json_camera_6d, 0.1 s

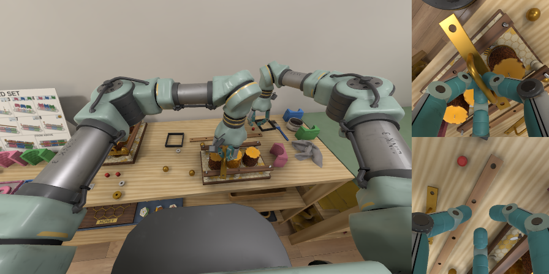R 248 -76 698, 0 71 71, 6 71 -70, 25, tips 0 -20 146, 18 10 147, -18 10 147. L 72 63 484, -3 70 71, -99 -12 9, 0, tips 0 11 146, 5 -2 146, -6 -3 146. Base. Head -4 45. Camera 548, 0 -70 -71
{"right": {"position": [0.248, -0.076, 0.698], "rotation": [0.998, -0.039, 0.044, 0.059, 0.708, -0.704], "gripper": 0.025, "thumb": [0.000, -0.020, 0.146], "index": [0.018, 0.010, 0.147], "middle": [-0.018, 0.010, 0.147]}, "left": {"position": [0.072, 0.063, 0.484], "rotation": [-0.148, 0.703, -0.696, -0.989, -0.123, 0.086], "gripper": 0.000, "thumb": [0.000, 0.011, 0.146], "index": [0.005, -0.002, 0.146], "middle": [-0.006, -0.003, 0.146]}, "base": [0.000, 0.000, 0.000], "head": [-0.065, 0.786]}

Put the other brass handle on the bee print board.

{"right": {"position": [0.248, -0.076, 0.699], "rotation": [0.998, -0.041, 0.042, 0.059, 0.708, -0.704], "gripper": 0.025, "thumb": [0.000, -0.021, 0.146], "index": [0.018, 0.011, 0.146], "middle": [-0.018, 0.011, 0.146]}, "left": {"position": [0.071, 0.063, 0.484], "rotation": [-0.148, 0.703, -0.696, -0.989, -0.123, 0.086], "gripper": 0.000, "thumb": [0.000, 0.005, 0.143], "index": [-0.003, 0.002, 0.141], "middle": [0.001, 0.000, 0.142]}, "base": [0.002, -0.024, 0.104], "head": [-0.064, 0.786]}
